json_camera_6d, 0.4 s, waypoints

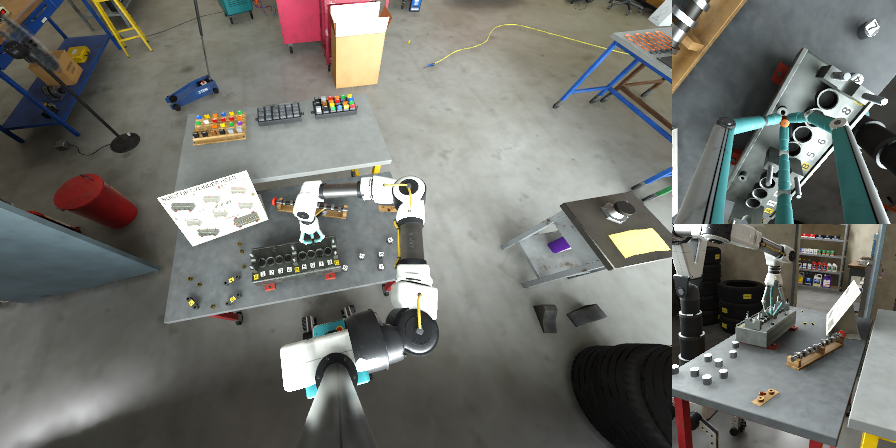R -110 74 1066, 0 47 88, 18 87 -46, 10, tips 0 -10 199, 10 6 199, -10 6 199. Base. Camera 1135, 0 -46 -89
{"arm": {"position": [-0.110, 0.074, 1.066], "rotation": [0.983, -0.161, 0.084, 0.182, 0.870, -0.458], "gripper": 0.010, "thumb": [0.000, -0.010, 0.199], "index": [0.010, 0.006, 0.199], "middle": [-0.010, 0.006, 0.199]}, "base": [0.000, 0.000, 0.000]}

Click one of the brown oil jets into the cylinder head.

{"arm": {"position": [-0.111, 0.078, 1.077], "rotation": [0.983, -0.161, 0.085, 0.182, 0.873, -0.452], "gripper": 0.000, "thumb": [0.000, 0.001, 0.195], "index": [-0.003, -0.002, 0.193], "middle": [0.004, -0.003, 0.193]}, "base": [0.000, 0.000, 0.000]}
